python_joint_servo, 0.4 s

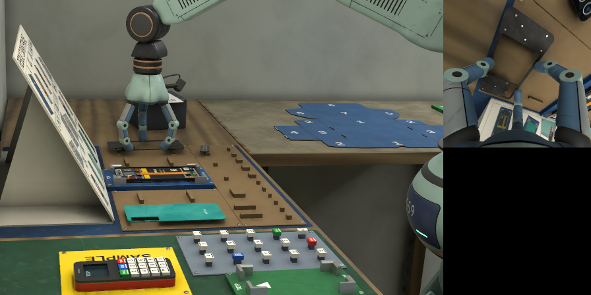R joints 23 52 62 3 59 -121, 577 -254 24, -1 0 -100, -11 99 0, 75, tips 0 -51 147, 35 22 146, -37 24 147. Torso joints 274. Base. Camera 622 1274 435, -13 -96 -26, -99 12 6
arm.servo_j([0.400, 0.909, 1.086, 0.058, 1.024, -2.111])
arm.gripper.move(0.075)
arm.move_thumb(0.000, -0.051, 0.147)
arm.move_index(0.035, 0.022, 0.146)
arm.move_middle(-0.037, 0.024, 0.147)
torso.move(0.274)
base.move(0.000, 0.000, 0.000)

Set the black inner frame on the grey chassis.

arm.servo_j([0.361, 0.839, 1.163, 0.053, 1.015, -2.060])
arm.gripper.move(0.060)
arm.move_thumb(0.000, -0.043, 0.146)
arm.move_index(0.032, 0.019, 0.145)
arm.move_middle(-0.031, 0.018, 0.146)
